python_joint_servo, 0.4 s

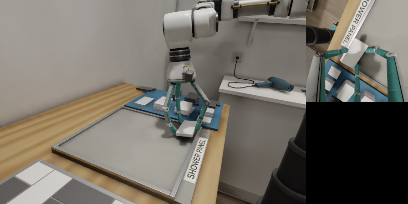R joints 85 12 -103 109 92 -77 99, 387 107 36, -21 1 -98, 98 -5 -21, 62, tips 0 -39 199, 31 19 199, -31 19 199. Torso joints 463. Base. Camera 321 628 303, 30 -88 -36, -93 -35 8
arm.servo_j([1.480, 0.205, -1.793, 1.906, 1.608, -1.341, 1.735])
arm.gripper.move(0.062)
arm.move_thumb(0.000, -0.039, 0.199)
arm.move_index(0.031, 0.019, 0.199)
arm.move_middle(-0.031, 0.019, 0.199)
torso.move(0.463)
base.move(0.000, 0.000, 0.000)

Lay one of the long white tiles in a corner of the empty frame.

arm.servo_j([1.467, 0.210, -1.804, 1.905, 1.591, -1.332, 1.732])
arm.gripper.move(0.047)
arm.move_thumb(0.000, -0.036, 0.199)
arm.move_index(0.031, 0.016, 0.199)
arm.move_middle(-0.031, 0.016, 0.199)
